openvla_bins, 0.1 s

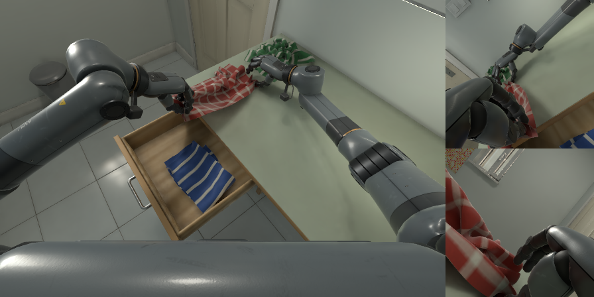R 124 -276 780, -41 5 91, -58 -78 -21, 43, tips 17 17 123, 26 77 125, 6 77 125, -15 77 121. L -112 -99 535, 7 45 89, -76 60 -25, 0, tips 15 -50 121, 25 -62 125, 6 -65 123, -14 -59 121. Base. Head 0 60. Camera 1371, 0 -50 -87

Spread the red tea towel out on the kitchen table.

128 128 128 128 128 128 128 128 128 128 128 128 128 128 128 128 128 128 128 124 130 124 128 128 128 0 128 128 128 128 128 128 128 128 128 128 128 128 128 128 128 128 128
